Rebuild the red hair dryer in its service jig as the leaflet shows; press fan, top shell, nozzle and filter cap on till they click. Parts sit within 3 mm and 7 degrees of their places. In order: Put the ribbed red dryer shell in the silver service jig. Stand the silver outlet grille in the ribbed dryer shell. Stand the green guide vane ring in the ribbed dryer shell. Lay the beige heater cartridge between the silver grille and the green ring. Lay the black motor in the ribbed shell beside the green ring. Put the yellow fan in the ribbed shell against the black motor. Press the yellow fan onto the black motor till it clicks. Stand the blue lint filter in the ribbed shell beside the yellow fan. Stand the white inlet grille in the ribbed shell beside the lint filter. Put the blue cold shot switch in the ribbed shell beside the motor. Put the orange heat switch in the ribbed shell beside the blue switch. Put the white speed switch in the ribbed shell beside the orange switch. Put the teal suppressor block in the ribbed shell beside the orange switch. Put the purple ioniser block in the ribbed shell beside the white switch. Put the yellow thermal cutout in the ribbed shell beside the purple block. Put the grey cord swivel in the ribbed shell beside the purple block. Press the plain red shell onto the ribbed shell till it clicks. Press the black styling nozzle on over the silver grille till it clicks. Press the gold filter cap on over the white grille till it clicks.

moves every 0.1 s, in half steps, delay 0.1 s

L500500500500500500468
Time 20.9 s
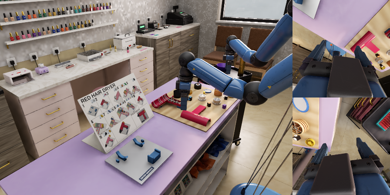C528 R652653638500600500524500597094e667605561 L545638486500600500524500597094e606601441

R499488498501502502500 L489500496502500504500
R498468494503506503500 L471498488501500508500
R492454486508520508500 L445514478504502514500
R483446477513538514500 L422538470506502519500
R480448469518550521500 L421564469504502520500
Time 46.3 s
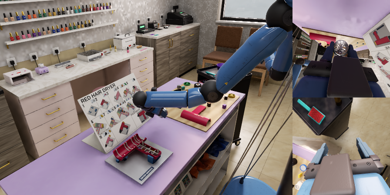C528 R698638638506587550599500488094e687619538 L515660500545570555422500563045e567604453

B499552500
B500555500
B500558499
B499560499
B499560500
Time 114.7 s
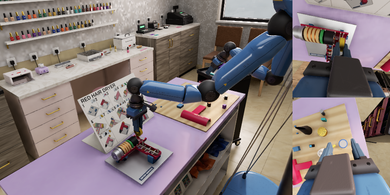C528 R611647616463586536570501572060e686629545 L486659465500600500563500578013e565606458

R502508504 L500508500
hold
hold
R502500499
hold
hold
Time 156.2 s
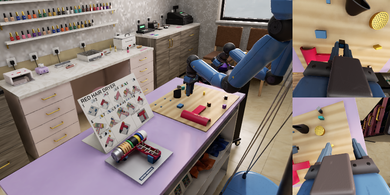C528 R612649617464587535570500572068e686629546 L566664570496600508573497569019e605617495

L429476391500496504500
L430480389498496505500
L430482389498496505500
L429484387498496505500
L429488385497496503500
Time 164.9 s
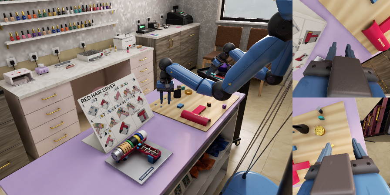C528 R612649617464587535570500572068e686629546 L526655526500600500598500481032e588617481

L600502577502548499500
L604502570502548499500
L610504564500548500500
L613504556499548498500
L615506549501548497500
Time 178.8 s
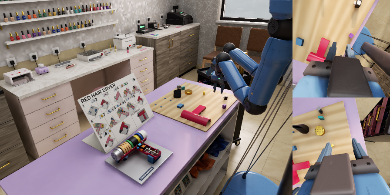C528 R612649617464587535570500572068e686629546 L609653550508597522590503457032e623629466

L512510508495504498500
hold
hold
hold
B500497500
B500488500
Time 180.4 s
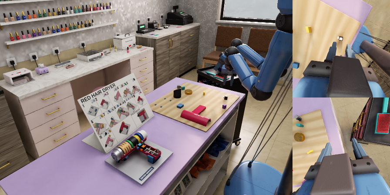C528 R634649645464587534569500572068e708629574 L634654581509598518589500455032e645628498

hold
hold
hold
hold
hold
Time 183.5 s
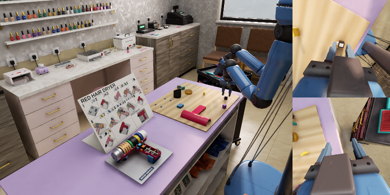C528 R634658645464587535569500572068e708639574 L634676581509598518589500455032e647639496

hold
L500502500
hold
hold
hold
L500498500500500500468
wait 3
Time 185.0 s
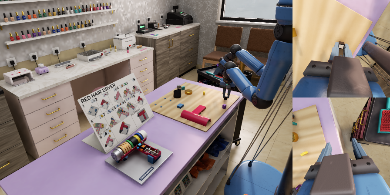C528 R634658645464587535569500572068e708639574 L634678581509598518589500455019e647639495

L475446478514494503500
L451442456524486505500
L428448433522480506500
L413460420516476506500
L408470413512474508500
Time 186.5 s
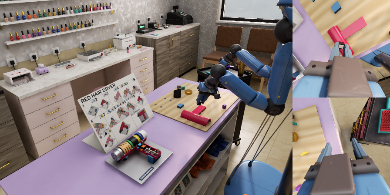C528 R634658645464587534569500572068e708639574 L571654520474591532596522514019e654640480

L407494405494472502500
L408494402496472500500
L408496402497474499500
L409496404497474499500
L409496404497472497500
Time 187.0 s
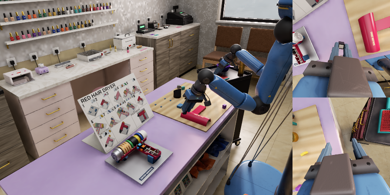C528 R634658645464587534569500572068e708639574 L546653495467592523590523537019e637639482

L409498404498472496500
L409500404500474496500
L411500404500474496500
L411500404501472493500
L411502405501474493500
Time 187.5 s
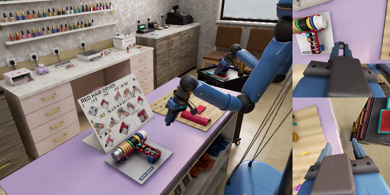C528 R634658645464587534569500572068e708639574 L521653469467593515579519558019e614632475

L415504408503474492500
L422506416502476490500
L433508424503478488500
L445512439504482483500
L460516452503486481500
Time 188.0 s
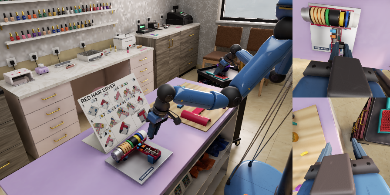C528 R634658645464587535569500572068e708639574 L500655447475596512566508574019e592617464

L477520473503492486500
L493522488502496490500
L498520496
L500512500501500497500
L502506499
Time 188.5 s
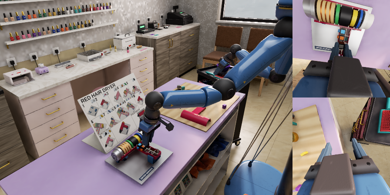C528 R634658645464587535569500572068e708639574 L496660442484598513563500578019e582605459

L502502499
hold
hold
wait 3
L501504497498500501500
L503508497
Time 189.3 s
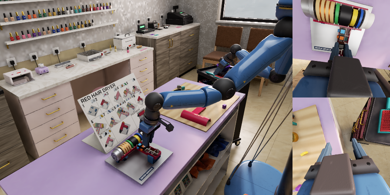C528 R634658645464587535569500572068e708639574 L496661442484598513563500578019e581604459

L502508499
L501506502
L499512503
L498520501
L500516500
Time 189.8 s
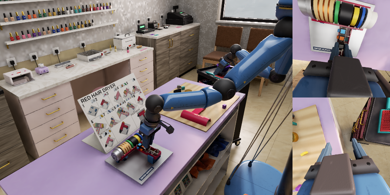C528 R634658645464587535569500572068e708639574 L496664442484598513563500578019e582605459

L499508498
L498506496
L498504496
L500504496
L502504495
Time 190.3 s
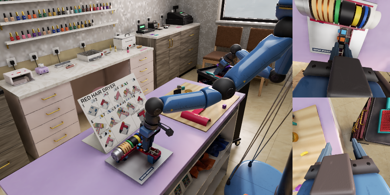C528 R635658645464587535569500572068e708639574 L496666441484598513563500578019e581604459

L506504493
L506504493
L503508497
L502510499
L501512502
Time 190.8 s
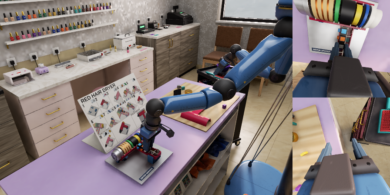C528 R634659645464587535569500572068e709639574 L497668441484598513563500578019e582605459

L499510503
hold
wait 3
L500502500
L501502502
hold
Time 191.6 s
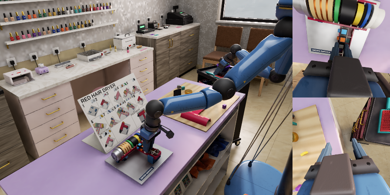C528 R634658645464587535569500572068e708639574 L497669441484598512563500578019e581604459

hold
hold
L500502500500500500510
L500502500500500500506
hold
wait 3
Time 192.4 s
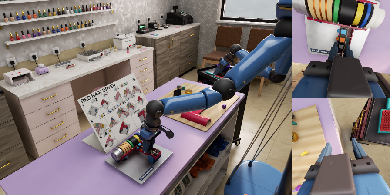C528 R634658645464587535569500572068e708639574 L497670441484598512563500578025e582604459

hold
L500498500
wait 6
L502498499
hold
hold
hold
L506486515500500500513
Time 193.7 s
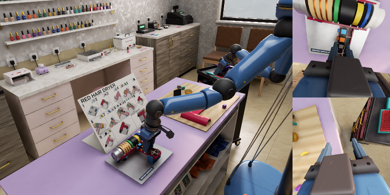C528 R634658645464587535569500572068e708639574 L497669441484598512563500578025e582604459

L513476536
L525474568501500502500
L538478599503502501500
L544478616503502503500
L547482624
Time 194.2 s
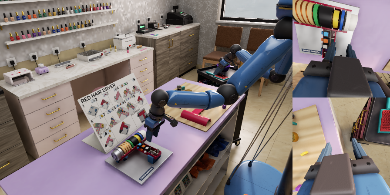C528 R634658645464587535569500572068e708639574 L503663458483598513563501577038e589615466

L547488625503500503500
L546490626505502502500
L547492625505502502500
L546492626
L548494627503502503500
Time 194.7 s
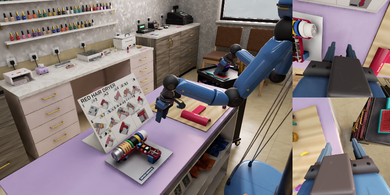C528 R634658645464587535569500572068e708639574 L516660492480597516564501577038e603627481

L548494627
L547494625505502502500
L545496624505502502500
L546496626503502503500
L547496625503502503500
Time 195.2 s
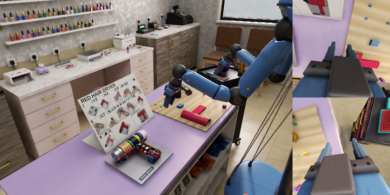C528 R634658645464587535569500572068e708639574 L528659527477596519565501576038e612631492

L547498625505502502500
L545498624505500502500
L545498624503500503500
L547500624503502503500
L547500624503502503500
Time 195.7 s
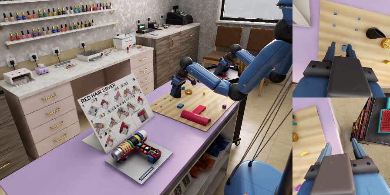C528 R634658645464587535569500572068e708639574 L541658561475594521565500576038e617631504

L547500624504502505500
L547502625
L547502624503502503500
L547504624503502503500
L546506622505502502500
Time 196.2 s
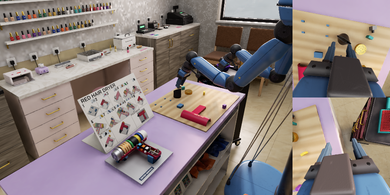C528 R634658645464587535569500572068e708639574 L554659596472593524566501575038e619626519

L542506613505502502500
L536508600503502503500
L531510582
L523514564503500503500
L513520540
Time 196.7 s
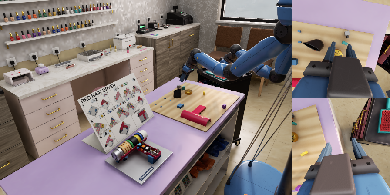C528 R634658645464587535569500572068e708639574 L565662623470592526567500574038e620615536

L506526519
L502522504
L500514500
hold
L499502498
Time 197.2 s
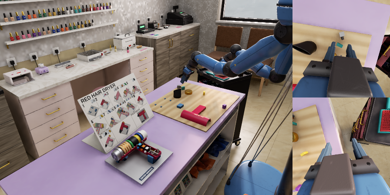C528 R634658645464587535569500572068e708639574 L566667627470591527567500574038e620612540

hold
hold
hold
L500504500500510500500
L498510501500520500500
L497516499500528500500
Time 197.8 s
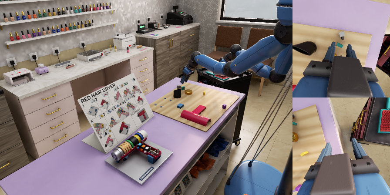C528 R634658645464587535569500572068e708639574 L566668627470591528569500572038e620612540

L497520499500532500500
L499530498500524500500
L499536498500514500500
L500532500
L500520500500502500500
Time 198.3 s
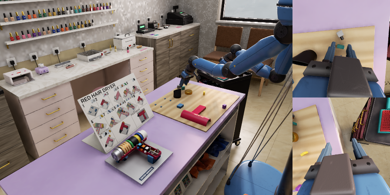C528 R634658645464587535569500572068e708639574 L565675627477591534583500555038e618613538

hold
L500502500
hold
hold
hold
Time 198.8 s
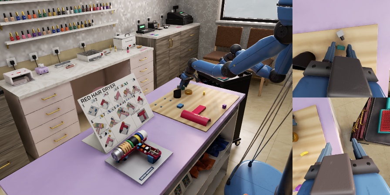C528 R634658645464587535569500572068e708639574 L565678627478591534584500554038e618612539

L501498502500500500462
L499498503
hold
hold
L500500500
hold
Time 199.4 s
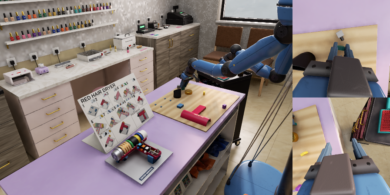C528 R634658645464587535569500572068e708639574 L565678628478591534584500554025e617612539

hold
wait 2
L500478500
L497456493500498500500
L484444463500488500500
L471442428500478500500
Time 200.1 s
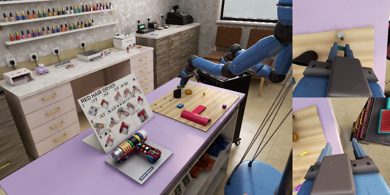C528 R634659646464587534569500572068e708639574 L564671626477591534583500556025e618613538

L459448400500470500500
L452462383500466500500
L449472376499464498500
L448478374497462499500
L448482374498460501500
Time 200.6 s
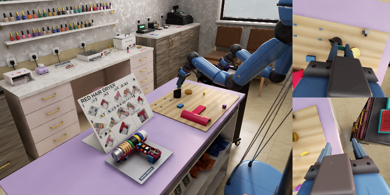C528 R634658645464587534569500572068e708639574 L553660597469591526563499578025e619624522

L450484374498460501500
L449486372498462501500
L449486372498462501500
L449488372500460500500
L449490372499460498500
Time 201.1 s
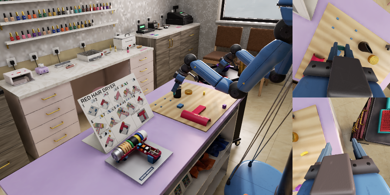C528 R634658645464587534569500572068e708639574 L539655563461591513531500595025e619630509

L449492372497462499500
L449492372498462501500
L449492372498460501500
L451494371498460501500
L452494373500462500500
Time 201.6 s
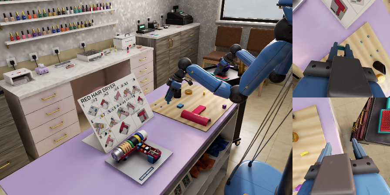C528 R634658645464587534569500572068e708639574 L525653528460592498495500600025e616632499

L452494373500462500500
L452496373498462501500
L454498374498462501500
L453498375498462501500
L453500375498462501500
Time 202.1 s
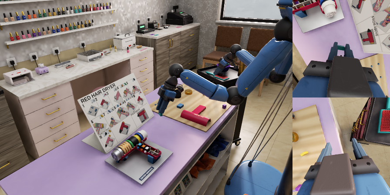C528 R634658645464587534569500572068e708639574 L512652493463592484460500592025e608629490

L454500374500462500500
L456502377500462500500
L458504387498466501500
L464506400498470501500
L471510417499476503500
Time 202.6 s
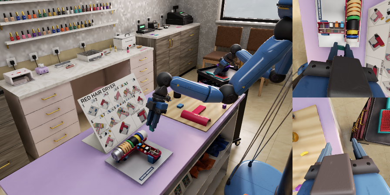C528 R634658645464587535569500572068e708639574 L500654460471592472431501573024e595622480

L476514434501480502500
L485520461500488500500
L492524482498494501500
L498522494
L500512500
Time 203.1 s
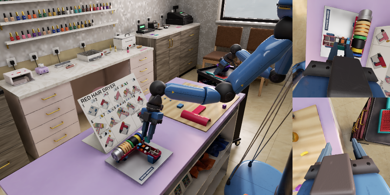C528 R634658645464587535569500572068e708639574 L496659447475591468422500563025e589616475

L501506502
hold
hold
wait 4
L499504498502500499500
L498512496
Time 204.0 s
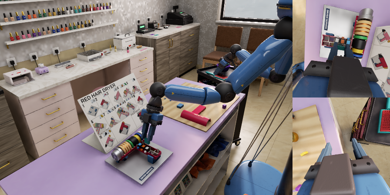C528 R634658645464587535569500572068e708639574 L496660447475591468422500563025e589616475

L497518499
L498522501
L501516502
L503508501
L502504504
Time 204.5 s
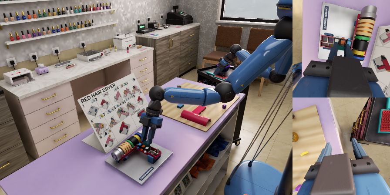C528 R634658645464587535569500572068e708639574 L495665447475592469422500563025e589616475

L504504505
L504504500
L508504499
L509504496
L507504497
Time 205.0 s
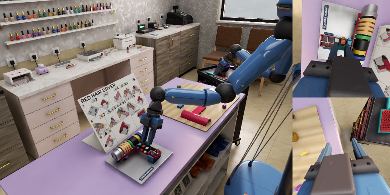C528 R634658645464587535569500572068e708639574 L496665447474591469422499563025e590617475

L506506498
R502498499 L502510499
L500512500
L498510501
hold
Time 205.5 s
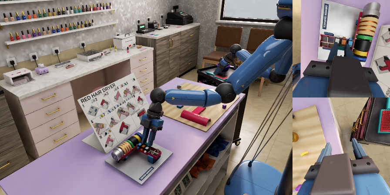C528 R634658645464587535569500572068e708639574 L496668447475592469422500563025e590617475

hold
hold
L500500500500500500510
L500500500500500500506
hold
hold
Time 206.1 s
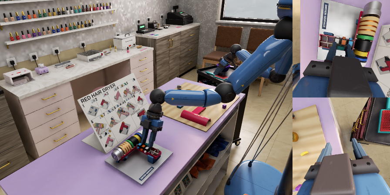C528 R635658645464587535569500572068e709639574 L496668447475592469422500563032e590617475

hold
hold
hold
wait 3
L509484507500502500500
L520468515500508500500
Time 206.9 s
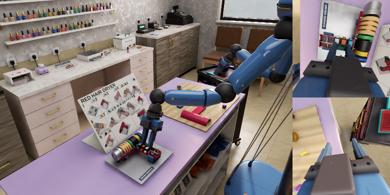C528 R634658645464587535569500572068e709639574 L495668447475592469422500563031e590617475

L544466537500520500500
L569472559500528500500
L588480573500536500500
L597484583500540500500
L597488584500540500500
